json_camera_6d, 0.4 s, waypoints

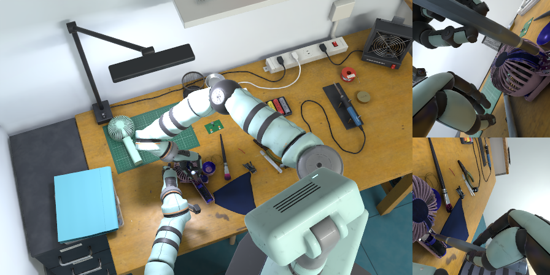R -34 119 1462, 24 83 50, 95 -30 5, 2, tips 14 29 105, 14 49 105, 6 37 53. L -129 133 1530, -29 9 95, 4 100 -8, 9, tips 12 -29 104, 17 -50 105, 4 -50 105. Camera 1460, 0 -48 -88
{"right": {"position": [-0.034, 0.119, 1.462], "rotation": [-0.194, -0.463, 0.865, 0.952, -0.302, 0.052], "gripper": 0.002, "thumb": [0.014, 0.029, 0.105], "index": [0.014, 0.049, 0.105], "middle": [0.006, 0.037, 0.053]}, "left": {"position": [-0.129, 0.133, 1.530], "rotation": [0.957, -0.021, 0.288, 0.045, 0.996, -0.076], "gripper": 0.009, "thumb": [0.012, -0.029, 0.104], "index": [0.017, -0.050, 0.105], "middle": [0.004, -0.050, 0.105]}}

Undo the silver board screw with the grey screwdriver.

{"right": {"position": [-0.035, 0.118, 1.460], "rotation": [-0.277, -0.433, 0.858, 0.906, -0.416, 0.082], "gripper": 0.000, "thumb": [0.016, 0.043, 0.099], "index": [0.016, 0.035, 0.100], "middle": [0.006, 0.037, 0.054]}, "left": {"position": [-0.129, 0.133, 1.530], "rotation": [0.957, -0.021, 0.288, 0.045, 0.996, -0.076], "gripper": 0.008, "thumb": [0.012, -0.029, 0.104], "index": [0.018, -0.050, 0.106], "middle": [0.004, -0.050, 0.106]}}
